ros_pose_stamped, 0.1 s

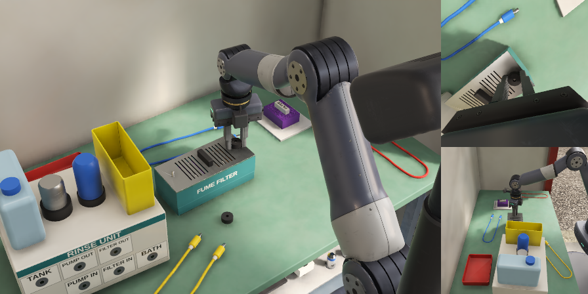R 577 -140 96, -1 0 -100, -46 -89 0, 26. Base. Camera -229 624 1037, 57 -50 -65, -67 -75 0
pose: {position: {x: 0.5769, y: -0.1398, z: 0.0958}, orientation: {x: 0.971, y: -0.239, z: -0.003, w: 0.001}}
gripper: {position: 0.0259}
base: {forward: 0.0000, left: 0.0000, turn_left: 0.000}

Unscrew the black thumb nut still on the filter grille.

pose: {position: {x: 0.5771, y: -0.1404, z: 0.0961}, orientation: {x: 1.000, y: -0.004, z: -0.003, w: 0.000}}
gripper: {position: 0.0000}
